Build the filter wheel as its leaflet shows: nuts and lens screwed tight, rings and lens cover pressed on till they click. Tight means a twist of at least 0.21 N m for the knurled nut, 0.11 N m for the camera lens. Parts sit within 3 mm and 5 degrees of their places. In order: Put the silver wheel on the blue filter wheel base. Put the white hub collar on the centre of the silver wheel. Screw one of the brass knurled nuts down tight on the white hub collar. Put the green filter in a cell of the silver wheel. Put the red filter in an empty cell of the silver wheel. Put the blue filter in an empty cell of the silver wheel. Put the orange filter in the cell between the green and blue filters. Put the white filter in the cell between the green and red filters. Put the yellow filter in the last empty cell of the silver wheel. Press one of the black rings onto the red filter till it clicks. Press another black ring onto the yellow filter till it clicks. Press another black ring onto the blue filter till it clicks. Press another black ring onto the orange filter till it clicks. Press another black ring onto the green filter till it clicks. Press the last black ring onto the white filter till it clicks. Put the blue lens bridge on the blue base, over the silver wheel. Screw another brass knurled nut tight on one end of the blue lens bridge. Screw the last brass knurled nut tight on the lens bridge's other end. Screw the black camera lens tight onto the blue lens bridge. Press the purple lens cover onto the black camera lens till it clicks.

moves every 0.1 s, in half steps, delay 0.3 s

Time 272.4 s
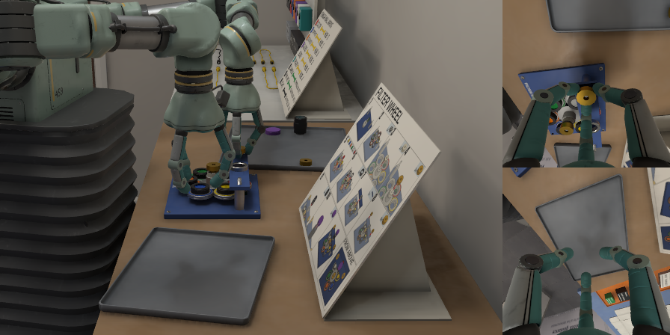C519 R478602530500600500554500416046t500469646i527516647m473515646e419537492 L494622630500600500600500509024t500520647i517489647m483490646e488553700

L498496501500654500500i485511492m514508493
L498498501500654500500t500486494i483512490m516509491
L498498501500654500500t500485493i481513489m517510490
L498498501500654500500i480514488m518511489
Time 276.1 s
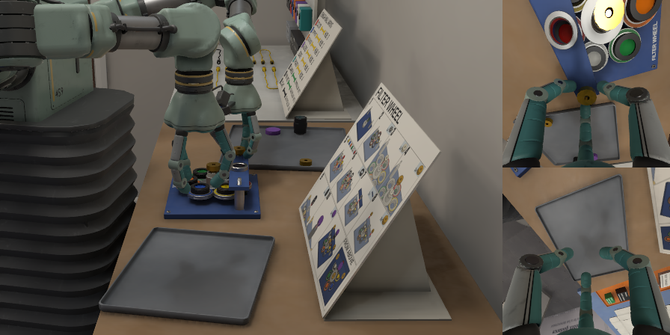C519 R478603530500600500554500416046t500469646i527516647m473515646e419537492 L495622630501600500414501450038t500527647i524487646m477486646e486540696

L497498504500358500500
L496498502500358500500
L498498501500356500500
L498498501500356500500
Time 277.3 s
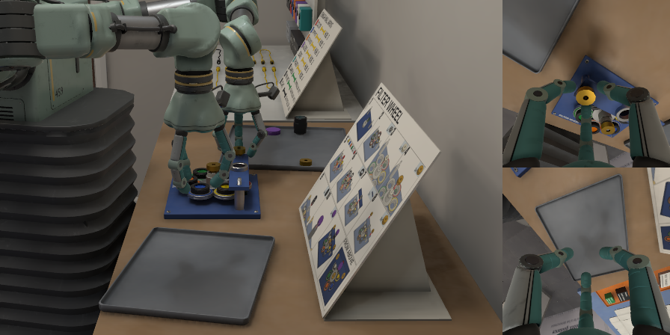C519 R478602530500600500554500416046t500469646i527516647m473515646e419537492 L494622630500600500599500484038t500527647i523487646m477486646e488551699

L499498503499358498500
L498498501500358500500
L498498501500356500500
L498498501498356501500
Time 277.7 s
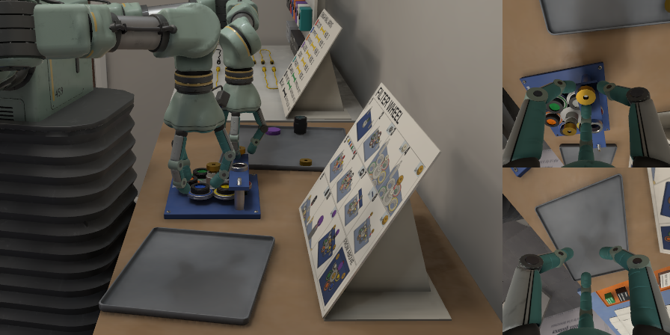C519 R478602530500600500554500416046t500469646i527516647m473515646e419537492 L495622630500600500585500552038t500527647i523487646m477486646e488556700

L498498501498356501500
L497498504500360500500
L497498504500394500500
hold
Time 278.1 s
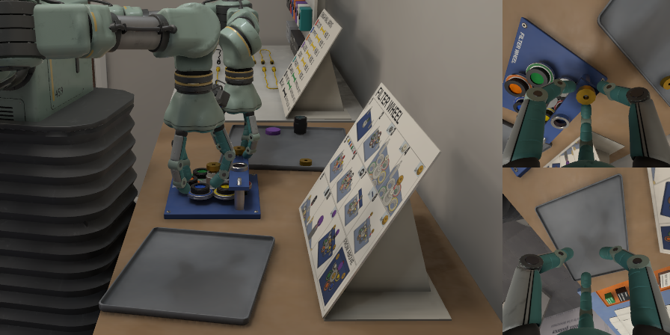C519 R478602530500600500554500416046t500469646i527516647m473515646e419537492 L495622630500600500519500598038t500527647i523487646m477486646e489562700

L498498501499476498500
hold
hold
hold
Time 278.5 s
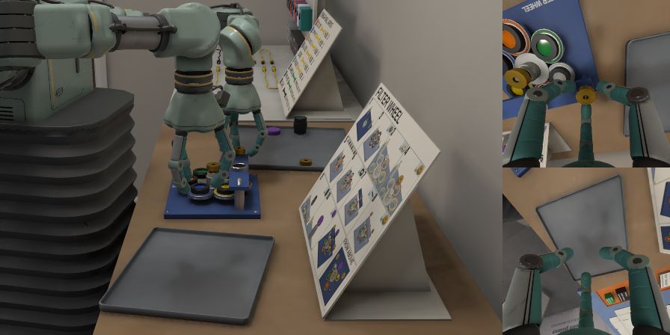C519 R478602530500600500554500416046t500469646i527516647m473515646e419537492 L495622630501600500473500596038t500527647i523487646m477486646e489566700

L498498501500502500500t500495500i496502500m503502500
hold
L498496501500504500500t500495500m503502500
L498496501500504500500t500495500i496502500m504502500
L497496504500504500500t500497500i496502500
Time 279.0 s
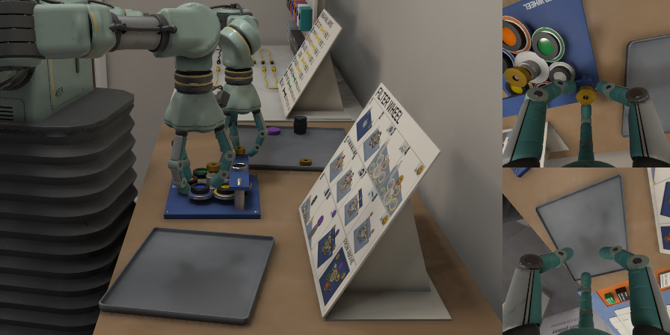C519 R478602530500600500554500416046t500469646i527516647m473515646e419537492 L495622630501600500473500596033t500524647i521488646m479488646e489566700

L498498501500512500500t500500499m504502500
L498498501500548500500t500501499i501500500m501501500
L498498501500590500500t500493497i493505496m506504497
L499498503500626500500t500486495i486509493m513507493
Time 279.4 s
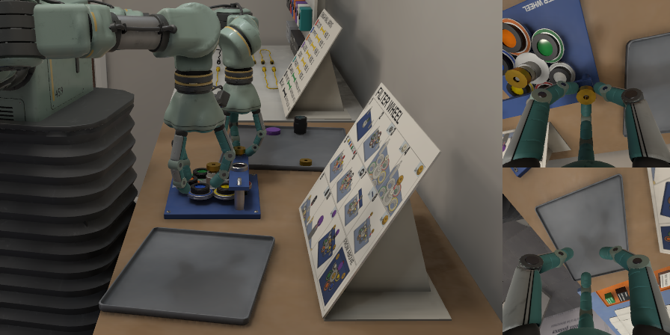C519 R478602530500600500554500416046t500469646i527516647m473515646e419537492 L494622630501600500476500597028t500522647i519489647m481489647e489566700

L497498504500644500500t500482493i481511489m518510489
L499498503500652500500t500486494i484510491m516508491
L498496501500654500500t500485493i482512490m518510490
L498496501500654500500i483512490
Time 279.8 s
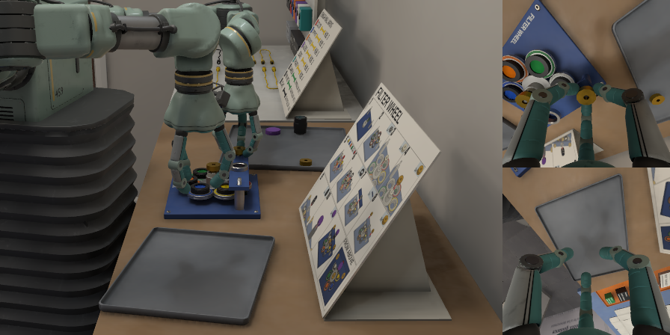C519 R478602530500600500554500416046t500469646i527516647m473515646e419537492 L494622630500600500535500594024t500520646i517489646m483490646e489561700

L498496501499654498500
L498496501499654498500
L498496501499654498500
L498496501500652500500
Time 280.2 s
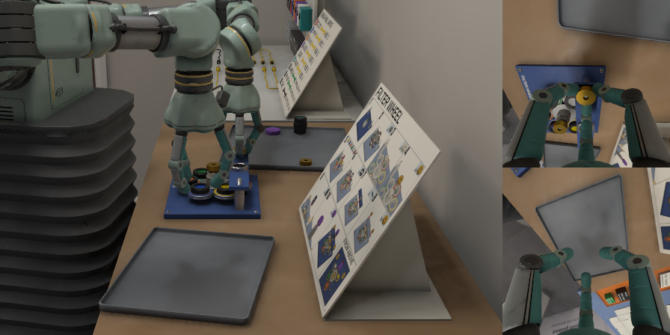C519 R478602530500600500554500416046t500469646i527516647m473515646e419537492 L495622630500600500594500533023t500519646i517489646m483490645e488555700

L498496501500652500500
L498496501502652499500m518509490
L499496503499654498500
L499496503499654498500
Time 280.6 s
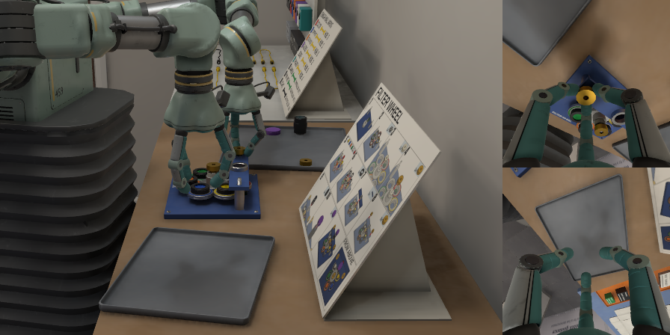C519 R478602530500600500554500416046t500469646i527516647m473515646e419537492 L494622630500600500586500449023t500519646i517489646m483490646e488550699

L499496503500654500500
L499496503502654499500
L499496503502654499500
L499496503500654500500
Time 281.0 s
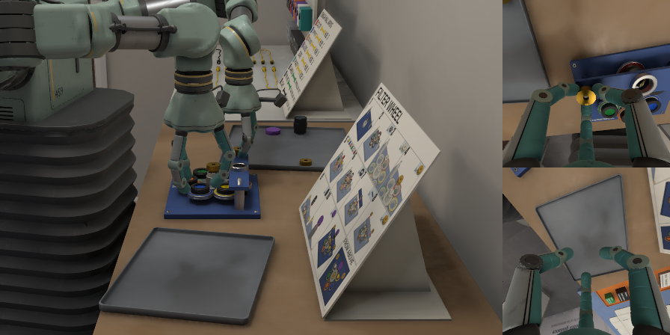C519 R478602530500600500554500416046t500469646i527516647m473515646e419537492 L494622630500600500505500400023t500519646i517489646m483490646e487546698

L499498503500654500500
L499498503500654500500m519508490
L499498503499654498500
L499498503500654500500
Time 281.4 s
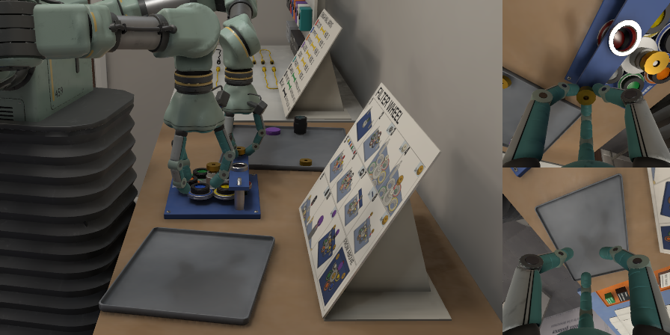C519 R478602530500600500554500416046t500469646i527516647m473515646e419537492 L494622630500600500434500425023t500519646i516489646m483490646e487542697

L498498501500654500500
L500496500502654499500
L500496500501646497500
L500498500499604498500e497484490
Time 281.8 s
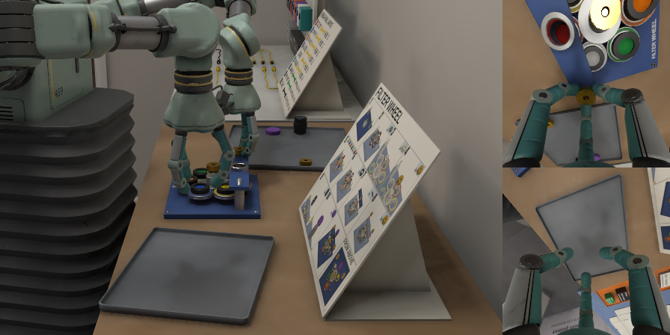C519 R478602530500600500554500416046t500469646i527516647m473515646e419537492 L494623630500600500400500503023t500519646i516489646m483490646e486539696

L498498501500558500500
hold
hold
hold
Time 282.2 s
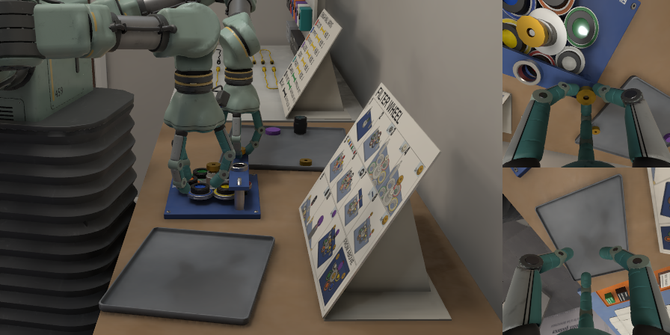C519 R478602530500600500554500416046t500469646i527516647m473515646e419537492 L494622630500600500423500564023t500519646i517489646m483490646e485536695

hold
L498498501499498498500t500492497i492506496m510504496
L498498501499490498500t500501500i499500500m501500500
L500498500499452498500t500502500i501499500m499499500
L498498501500408500500t500503500i502499500m498499500
